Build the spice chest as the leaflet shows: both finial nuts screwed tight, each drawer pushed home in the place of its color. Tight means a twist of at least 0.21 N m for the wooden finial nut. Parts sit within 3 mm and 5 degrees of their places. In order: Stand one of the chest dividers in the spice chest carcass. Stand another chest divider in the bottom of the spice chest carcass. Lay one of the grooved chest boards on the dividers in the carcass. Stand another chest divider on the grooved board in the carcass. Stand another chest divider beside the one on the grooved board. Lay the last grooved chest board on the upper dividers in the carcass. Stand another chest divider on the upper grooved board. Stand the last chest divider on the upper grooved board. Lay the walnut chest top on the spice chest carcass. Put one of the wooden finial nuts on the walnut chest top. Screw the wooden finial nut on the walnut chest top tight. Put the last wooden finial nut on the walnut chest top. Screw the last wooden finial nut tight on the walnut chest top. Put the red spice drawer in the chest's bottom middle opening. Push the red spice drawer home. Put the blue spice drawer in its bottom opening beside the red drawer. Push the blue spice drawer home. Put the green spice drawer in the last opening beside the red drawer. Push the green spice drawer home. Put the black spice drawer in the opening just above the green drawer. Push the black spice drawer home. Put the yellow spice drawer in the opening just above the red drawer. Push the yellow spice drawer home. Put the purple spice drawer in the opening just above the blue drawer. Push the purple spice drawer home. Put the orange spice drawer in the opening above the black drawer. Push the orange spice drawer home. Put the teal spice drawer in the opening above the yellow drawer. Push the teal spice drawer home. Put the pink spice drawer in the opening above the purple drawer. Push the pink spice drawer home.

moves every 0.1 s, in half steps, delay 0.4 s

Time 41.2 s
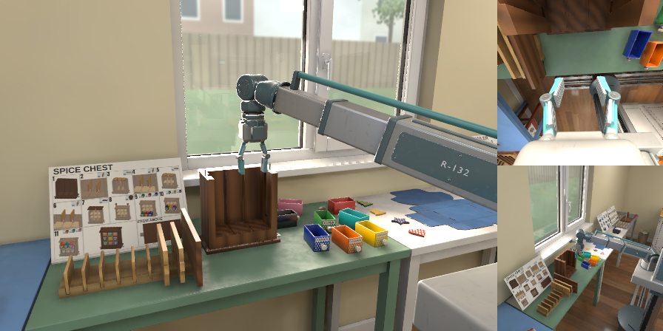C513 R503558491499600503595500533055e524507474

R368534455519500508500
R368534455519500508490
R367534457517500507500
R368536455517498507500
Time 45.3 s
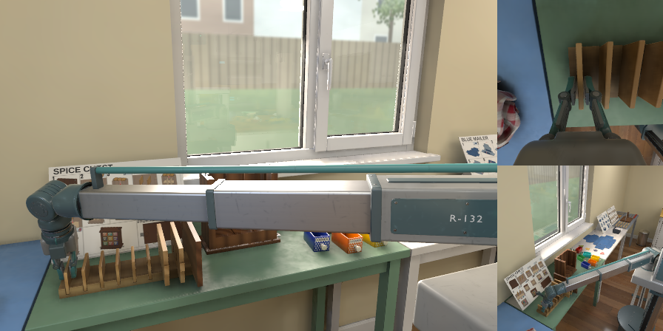C513 R386615451490595529594500533009e416560428

hold
R500478500
R502454501
R506424501
R516404504
R536392508
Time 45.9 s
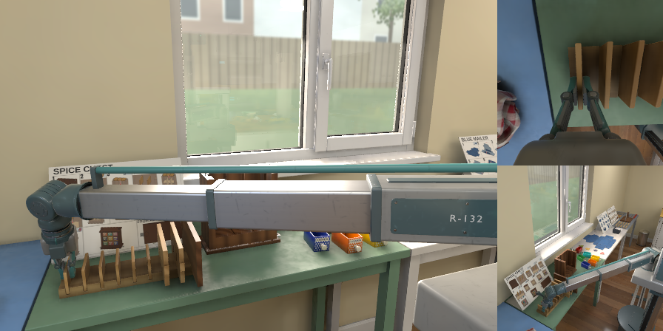C513 R386615451490595529594500533007e416560428

R560390511
R585396515
R601406519
R615422522
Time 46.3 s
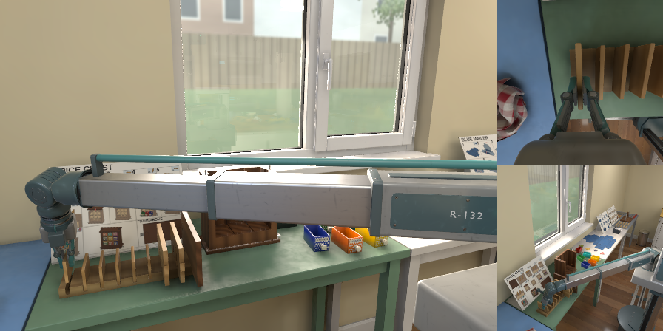C513 R387605451490595529594500533007e417551428

R624434527
R631448526
R634456528
R636466529
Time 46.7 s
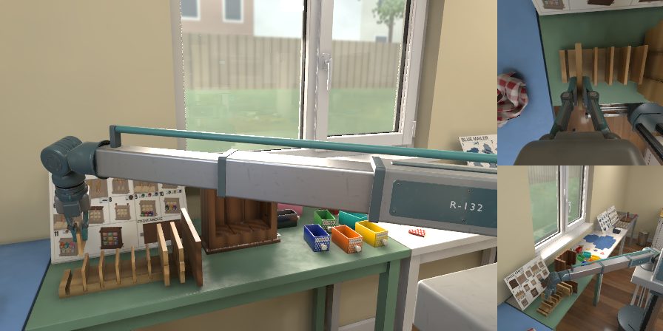C513 R399588453490595529594500533007e429536430

R637476532
R638484535
R637490536
R639496537
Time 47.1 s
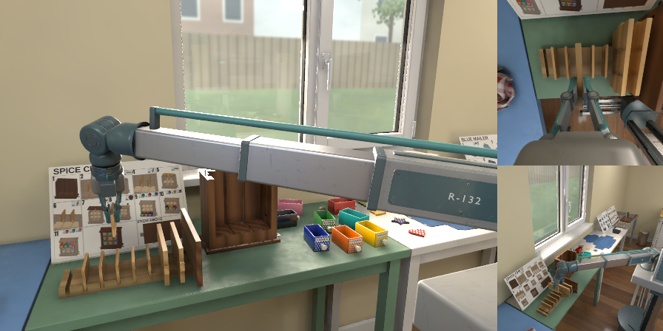C513 R419579458489595529594500534007e449527433

R637502541498500499500
R637510545
R633518548
R630526553498498499500
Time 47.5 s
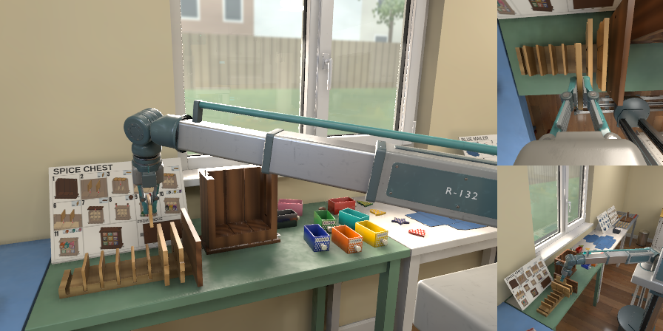C513 R442575463489595529594500534007e471524437

R626532558
R618542567499498497500
R609550576499500497500
R592560587
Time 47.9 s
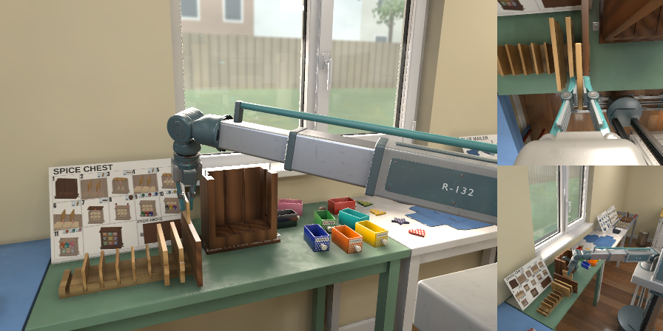C513 R464576470489595528594500534007e492525443

R574566596498500499500
R546574606
R520574612
R496566609
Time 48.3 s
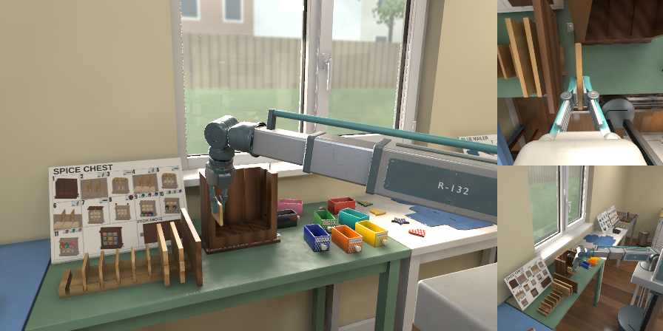C513 R483583480490596527594500535007e510531452

R482554599
R478540579
R481528562
R486518540
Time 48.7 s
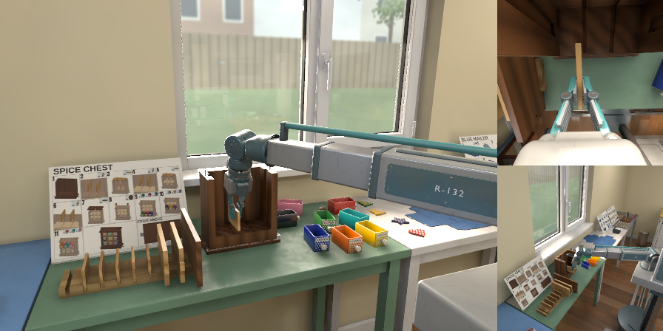C513 R493594497490596526594500535007e518540466

R492510523
hold
hold
R499500502
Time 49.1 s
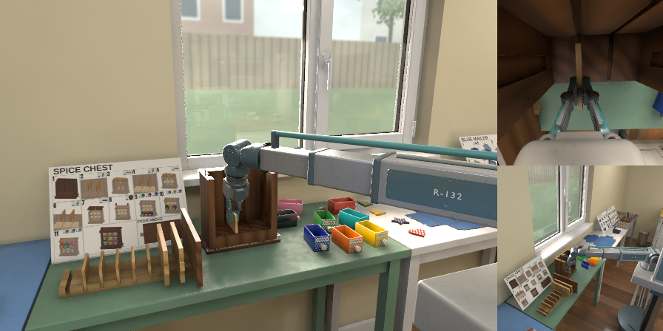C513 R490602511490596526594500535007e514547480

hold
hold
R499502506
R497504510
R496506512
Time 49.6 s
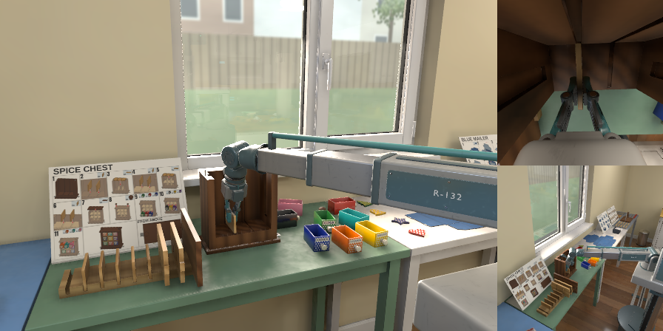C513 R489603514490596527594500535007e513548482

R497504510
R497502505
hold
R499500502
R501502503
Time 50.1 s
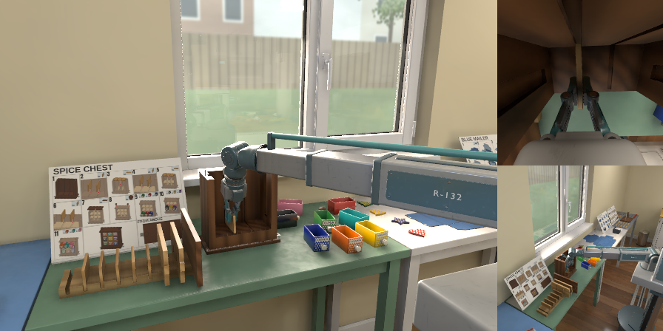C513 R488604515490596527594500535007e513549483

R500502504
R499504506502500501500
R497508505
R498510504
R499514502504500502500
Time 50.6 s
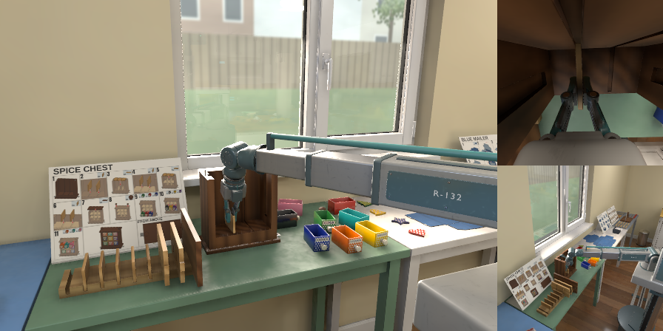C513 R488604516490596527594500535007e512549484

R500514500
hold
hold
hold
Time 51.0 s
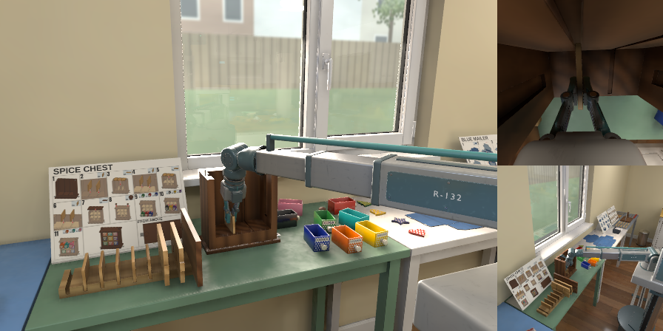C513 R488605517490596527594500535007e512550485

R500508500498500499513
hold
hold
hold
R500502500500500500500
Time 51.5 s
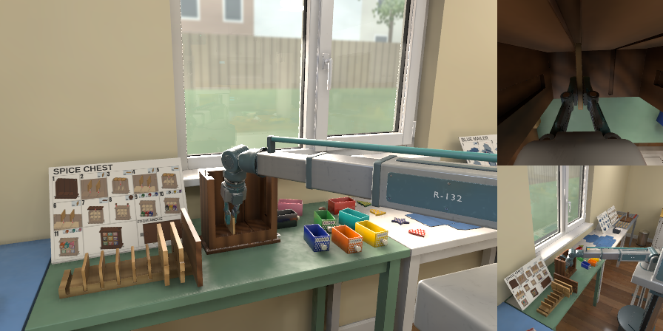C513 R488606517489595529594500535007e513551484

hold
R500500500
hold
hold
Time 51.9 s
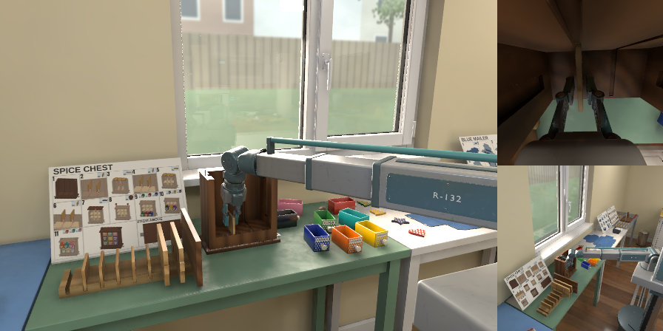C513 R488607517489595528594500535020e513552484

R505480487
R511460470
R518438444
R520428424
R507430411
R486436402
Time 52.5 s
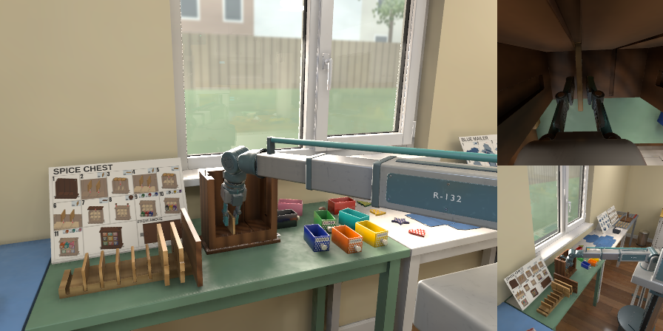C513 R488606517489595529594500535020e513551484

R456444404
R426452409501502498500
R402460421
R385470430
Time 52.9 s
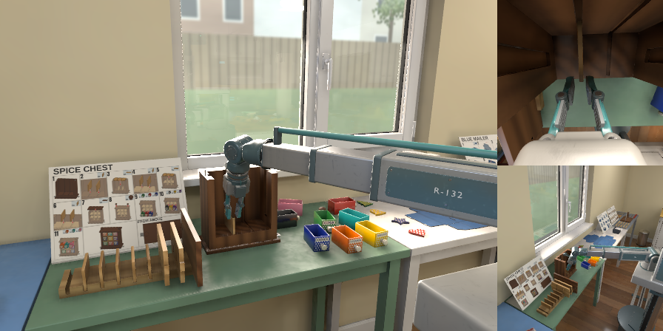C513 R491596506489595529594500535020e516542474

R376476439500502500500
R372484443
R370490447
R367496448
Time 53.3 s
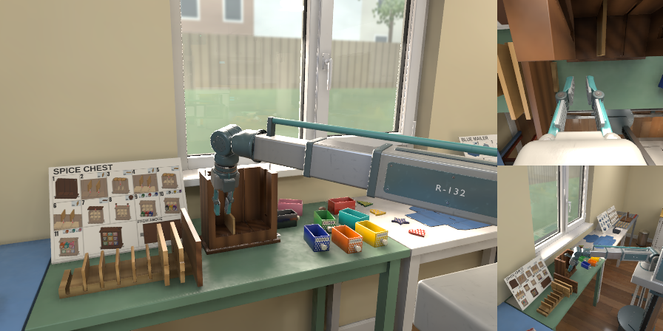C513 R481587491490595529594500534020e508535460

R368502450
R368508450
R368514450
R368520450
